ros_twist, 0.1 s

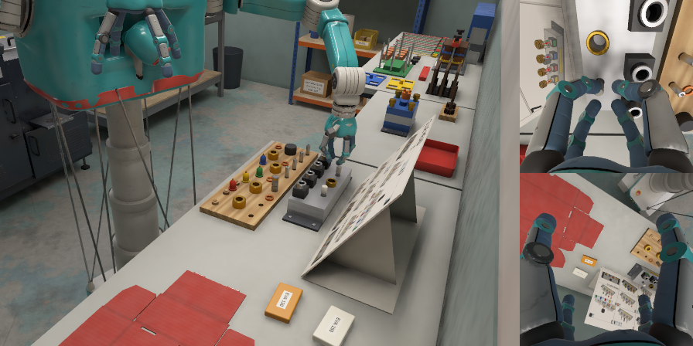R 416 -199 1242, 0 0 -100, 0 100 0, 126, tips 0 -73 123, 72 0 123, 0 72 123, -72 0 123. L 493 333 907, 1 -1 -100, -48 -88 0, 22, tips 0 18 123, 17 0 123, 0 -18 124, -17 0 123. Base. Camera 1009 -571 1434, -57 65 -50, 73 68 6

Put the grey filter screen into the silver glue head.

right_twist: {linear: {x: 0.000, y: 0.000, z: 0.000}, angular: {x: 0.00, y: 0.00, z: 0.00}}
right_gripper: {position: 0.126}
right_thumb: {thumb_x: 0.000, thumb_y: 0.000, thumb_z: 0.000}
right_index: {index_x: 0.000, index_y: 0.000, index_z: 0.000}
right_middle: {middle_x: 0.000, middle_y: 0.000, middle_z: 0.000}
right_ring: {ring_x: 0.000, ring_y: 0.000, ring_z: 0.000}
left_twist: {linear: {x: -0.127, y: -0.183, z: 0.033}, angular: {x: 0.00, y: 0.05, z: 0.00}}
left_gripper: {position: 0.031}
left_thumb: {thumb_x: 0.000, thumb_y: 0.000, thumb_z: 0.000}
left_index: {index_x: 0.000, index_y: 0.000, index_z: 0.000}
left_middle: {middle_x: 0.000, middle_y: 0.000, middle_z: 0.000}
left_ring: {ring_x: 0.000, ring_y: 0.000, ring_z: 0.000}
cmd_vel: {linear: {x: 0.000, y: 0.000}, angular: {z: 0.00}}
